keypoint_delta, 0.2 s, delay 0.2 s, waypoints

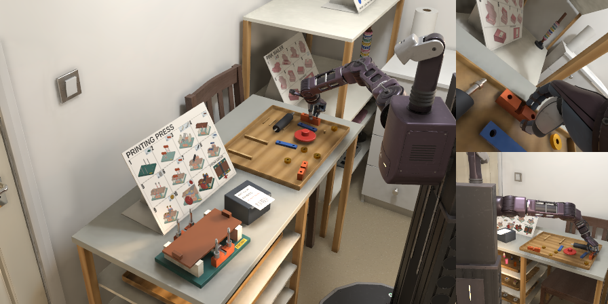R 377 1109 1976, 0 100 -1, 61 1 79, 26, tips 12 20 104, 20 59 105, 6 58 105, -8 34 55, -18 32 50. Base. Camera 1153, 0 55 84, 100 0 0

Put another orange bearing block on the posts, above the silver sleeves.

R501506501506501508496500496t500504500i500497500m500495500r500500500l501500499 B500500500
